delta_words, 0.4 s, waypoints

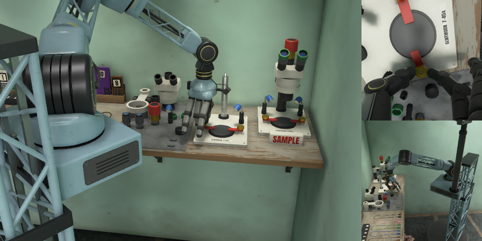R 81 662 1400, 0 100 0, -44 0 -90, 23, tips 0 -25 176, 30 101 174, 0 21 178, -30 101 174. Base. Camera 717, 0 43 90, 100 1 0

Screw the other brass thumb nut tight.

R away 1 cw 40 close 14t500508497i500494502m500486495r500498501 B500500500
